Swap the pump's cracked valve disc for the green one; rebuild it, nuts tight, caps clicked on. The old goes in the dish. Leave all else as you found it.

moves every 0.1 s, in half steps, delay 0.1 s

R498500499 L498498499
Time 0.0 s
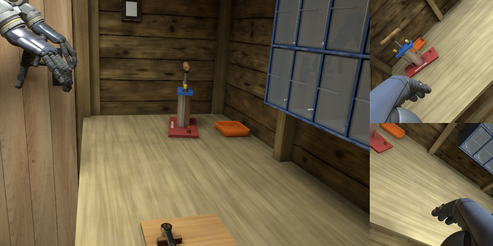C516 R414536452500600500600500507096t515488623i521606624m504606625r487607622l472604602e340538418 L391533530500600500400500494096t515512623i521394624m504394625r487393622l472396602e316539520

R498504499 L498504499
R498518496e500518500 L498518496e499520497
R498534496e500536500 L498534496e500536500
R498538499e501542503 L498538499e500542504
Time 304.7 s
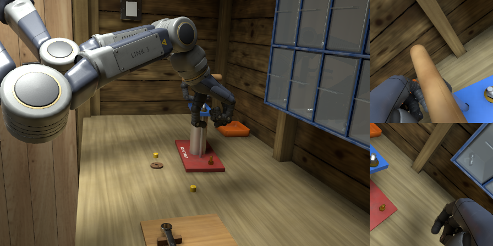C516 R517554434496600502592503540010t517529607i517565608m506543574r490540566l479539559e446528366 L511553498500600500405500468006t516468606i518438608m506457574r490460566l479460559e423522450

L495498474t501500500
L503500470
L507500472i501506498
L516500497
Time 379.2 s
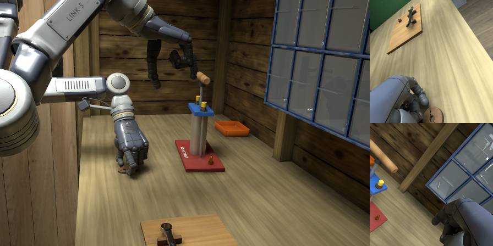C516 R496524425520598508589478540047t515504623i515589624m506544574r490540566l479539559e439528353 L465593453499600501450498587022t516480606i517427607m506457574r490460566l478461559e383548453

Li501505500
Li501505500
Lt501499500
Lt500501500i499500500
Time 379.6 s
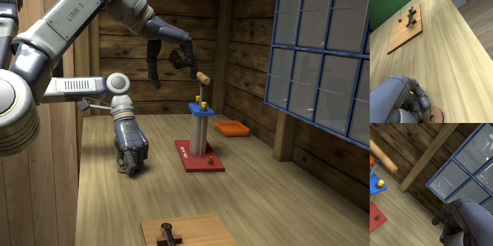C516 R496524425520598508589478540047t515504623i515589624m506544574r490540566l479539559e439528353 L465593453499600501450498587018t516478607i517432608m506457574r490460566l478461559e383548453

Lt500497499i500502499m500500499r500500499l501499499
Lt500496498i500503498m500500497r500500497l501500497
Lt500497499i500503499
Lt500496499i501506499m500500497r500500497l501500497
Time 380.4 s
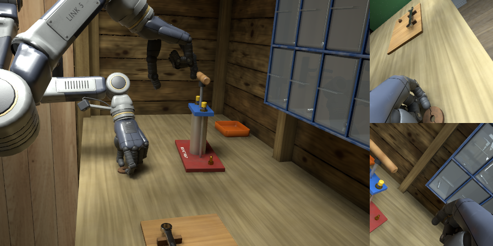C516 R496524425520598508589478540047t515504623i515589624m506544574r490540566l479539559e439528353 L465592453499600501450498587018t517477607i517432608m506456568r491460560l479461554e383548453

L498500502m500500497r500500497l500499498
L498490502
L498478502m500500497r499499498
L498460504
L498450512500498500500i501506497m500499498l500499499
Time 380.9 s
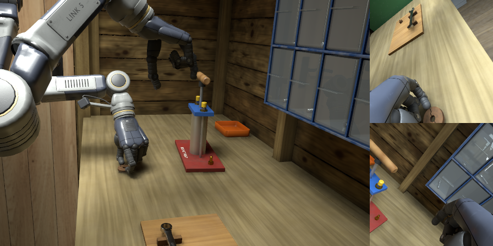C516 R496524425520598508589478540047t515504623i515589624m506544574r490540566l479539559e439528353 L464589453499600502450498587017t517477607i517432608m506456565r490459558l479460552e384547453

L499456536500486500500e514492490
L502468562500472500500r500499499l500499499e512496494
L501476576500466500500e512498500
L501480580500466500500e516498505
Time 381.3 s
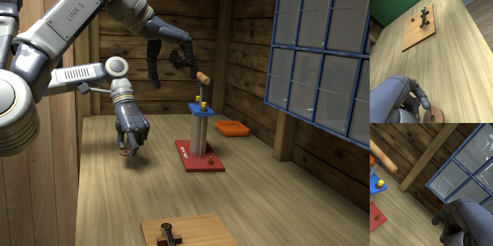C516 R496524425520598509589478540047t515504623i515589624m506544574r490540566l479539559e439528353 L465581462499600501438498579018t517477607i517432608m506455563r490459557l478459551e387546452

L501482580500466500500i501505498r500499499e520498505
L501482580500466500500e524498505
L501480580500466500500e528496505
L501482580502466500500e532494505
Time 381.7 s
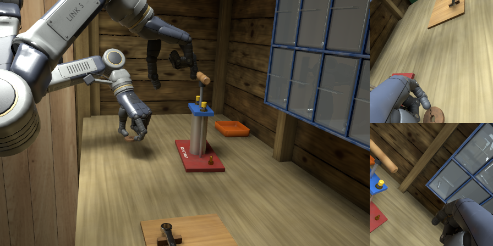C516 R496524425520598508589478540047t515504623i515589624m506544574r490540566l479539559e439528353 L465577480498600501420498560018t517477607i517432608m506455563r490458556l478459551e392546453

L501482580502466500500e534492507
L501480578500466500500e538490509
L501480578500466500500e540490511
L501482580502468500500e542490513
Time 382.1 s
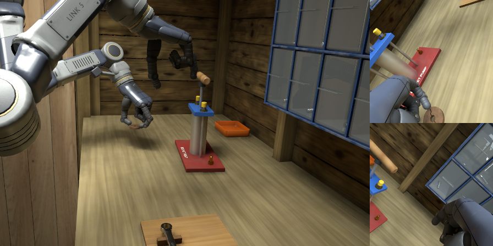C516 R496524425520598508589478540047t515504623i515589624m506544574r490540566l479539559e439528353 L466573498498600500407498537018t517477607i517432608m506455563r490458556l478459551e400544455

L501482580502468500500e543488516
L501480576500466498500e543486517
L500482570500470498500e539486517
L500486560502474500500
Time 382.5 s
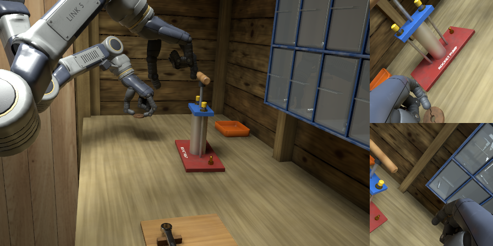C516 R496524425520598508589478540047t515504623i515589624m506544574r490540566l479539559e439528353 L467569515498600500401498513018t517477607i517432608m506455563r490458556l478459551e409541459

L501490542500482500500
L499494526500490500500
L498496512502494500500
hold
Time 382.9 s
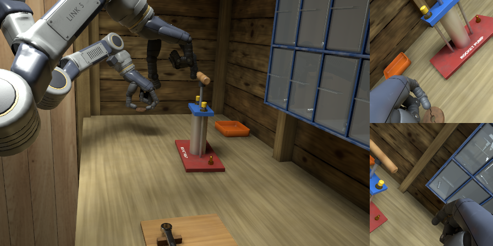C516 R496524425520598508589478540047t515504623i515589624m506544574r490540566l479539559e439528353 L467567523498600500400498501018t517477607i517432608m506455563r490458556l478459551e413540461

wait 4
L498500500
hold
hold
B500500499
B499504491
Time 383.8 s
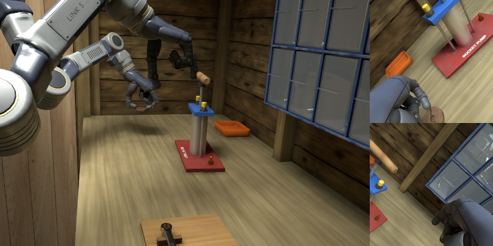C516 R496524425520598508589478540047t515504623i515589624m506544574r490540566l479539559e439528353 L467567523498600500400498500018t517477607i517432608m506455563r490458556l478459551e412540461

B497512476
B495521459
L496500504 B494527446
B494532438
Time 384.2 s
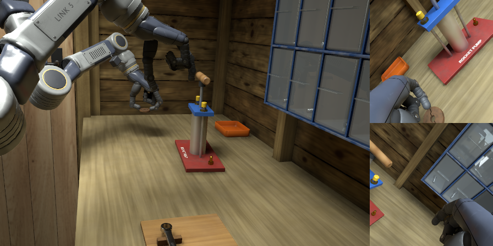C516 R492524419520598507592478532047t515504623i515589624m506544574r490540566l479539559e427528352 L472567519498600501400498509018t517477607i517432608m506455563r490458556l478459551e412540463

B494534434
B493533434
B494529440
B495524451
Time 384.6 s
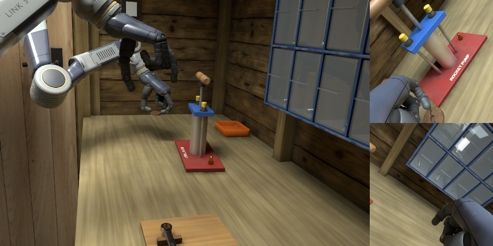C516 R482524408521598502597478513047t515504623i515589624m506544574r490540566l479539559e405528355 L483567510498600501404498529018t517477607i517432608m506455563r490458556l478459551e413540466

B496518464
B498510480
hold
hold
